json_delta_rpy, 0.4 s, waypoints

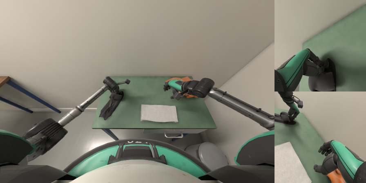R 413 -198 949, 8 4 -100, 90 42 9, 46, tips 15 16 125, 21 77 125, 4 78 125, -13 78 122, -28 80 109. L 507 158 819, -12 -3 -99, -96 -24 12, 0, tips 14 -37 125, 21 -50 126, 4 -51 126, -12 -47 122, -28 -49 109. Base. Head 0 53. Camera 83 0 1420, 59 0 -81, 0 -100 0

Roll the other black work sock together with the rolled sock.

{"right": {"position": {"x": 0.6, "y": 0.2, "z": 0.1}, "thumb": {"thumb_x": 0.0, "thumb_y": -0.2, "thumb_z": 0.0}, "index": {"index_x": 0.0, "index_y": -0.6, "index_z": 0.0}, "middle": {"middle_x": 0.0, "middle_y": 0.1, "middle_z": 0.0}, "ring": {"ring_x": 0.0, "ring_y": 0.1, "ring_z": 0.0}, "little": {"little_x": 0.1, "little_y": -0.5, "little_z": 0.0}}, "left": {"position": {"x": -16.1, "y": 5.6, "z": 30.7}, "rotation": {"roll": 2.0, "pitch": -7.9, "yaw": -4.8}, "thumb": {"thumb_x": 2.8, "thumb_y": -19.7, "thumb_z": -6.6}, "index": {"index_x": -0.3, "index_y": 10.2, "index_z": -4.0}, "middle": {"middle_x": 0.3, "middle_y": 5.1, "middle_z": -2.4}, "ring": {"ring_x": 0.0, "ring_y": 0.1, "ring_z": 0.0}, "little": {"little_x": 0.1, "little_y": 0.0, "little_z": 0.0}}, "base": {"forward": 0.0, "left": 0.1, "turn_left": 0.0}, "head": {"pan": 0.0, "tilt": -0.1}}
